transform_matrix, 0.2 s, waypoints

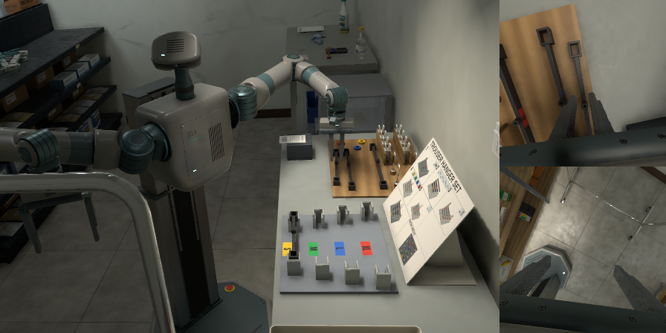R 220 -565 284, 0 0 -100, -54 -84 0, 128. L 290 528 71, 0 0 -100, -84 -54 0, 26. Base. Camera 1255 -946 974, -62 63 -47, 74 67 -8
right matrix: 0.843 -0.538 -0.001 0.220 -0.538 -0.843 -0.004 -0.565 0.001 0.004 -1.000 0.284; gripper: 0.128
left matrix: 0.536 -0.844 0.004 0.290 -0.844 -0.536 -0.002 0.528 0.003 -0.002 -1.000 0.071; gripper: 0.026
base: 0.000 0.000 0.000

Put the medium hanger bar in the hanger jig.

right matrix: 0.843 -0.538 0.002 0.220 -0.538 -0.843 0.002 -0.565 0.000 -0.003 -1.000 0.284
left matrix: 0.541 -0.841 0.004 0.288 -0.841 -0.541 0.001 0.529 0.002 -0.004 -1.000 0.038
